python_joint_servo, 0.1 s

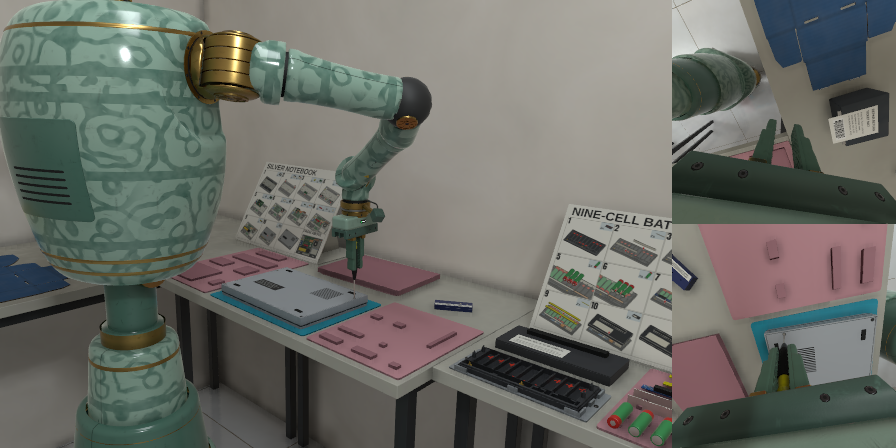R joints 79 56 -116 102 90 -66 -1, 387 -317 116, 1 -1 -100, -96 29 -1, 12. L joints 42 90 -71 131 90 -79 18, 264 387 199, 1 0 -100, 76 65 1, 22. Torso joints 467. Base. Camera -789 -831 506, 88 42 -22, 43 -90 1
right.servo_j([1.379, 0.982, -2.019, 1.784, 1.563, -1.155, -0.023])
right.gripper.move(0.012)
left.servo_j([0.733, 1.563, -1.243, 2.281, 1.566, -1.372, 0.318])
left.gripper.move(0.022)
torso.move(0.467)
base.move(0.000, 0.000, 0.000)

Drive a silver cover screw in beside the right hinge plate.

right.servo_j([1.366, 0.979, -2.003, 1.777, 1.573, -1.166, 0.508])
right.gripper.move(0.000)
left.servo_j([0.733, 1.563, -1.243, 2.281, 1.567, -1.373, 0.319])
